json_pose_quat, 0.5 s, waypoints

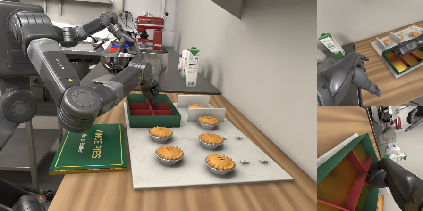R 451 -313 41, 49 -19 -85, 45 89 7, 0, tips 15 40 125, 24 55 126, 6 55 125, -10 41 60, -22 41 54. L 473 -54 200, -24 -35 -91, -83 56 1, 72, tips 16 12 123, 16 -106 124, 6 -44 75, -10 -40 66, -22 -39 60. Base. Camera -175 -1083 375, 61 72 -33, 78 -62 7
{"right": {"position": [0.451, -0.313, 0.041], "rotation": [0.273, 0.232, 0.933, -0.033], "gripper": 0.000, "thumb": [0.015, 0.040, 0.125], "index": [0.024, 0.055, 0.126], "middle": [0.006, 0.055, 0.125], "ring": [-0.010, 0.041, 0.060], "little": [-0.022, 0.041, 0.054]}, "left": {"position": [0.473, -0.054, 0.200], "rotation": [0.192, 0.459, -0.862, 0.099], "gripper": 0.072, "thumb": [0.016, 0.012, 0.123], "index": [0.016, -0.106, 0.124], "middle": [0.006, -0.044, 0.075], "ring": [-0.010, -0.040, 0.066], "little": [-0.022, -0.039, 0.060]}, "base": [0.000, 0.000, 0.000]}

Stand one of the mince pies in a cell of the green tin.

{"right": {"rotation": [0.272, 0.232, 0.933, -0.033], "gripper": 0.017, "thumb": [0.015, 0.030, 0.125], "index": [0.024, 0.063, 0.126], "middle": [0.006, 0.062, 0.125], "ring": [-0.010, 0.041, 0.062], "little": [-0.021, 0.040, 0.056]}, "left": {"gripper": 0.071, "thumb": [0.015, 0.012, 0.123], "ring": [-0.010, -0.040, 0.067], "little": [-0.021, -0.039, 0.060]}}
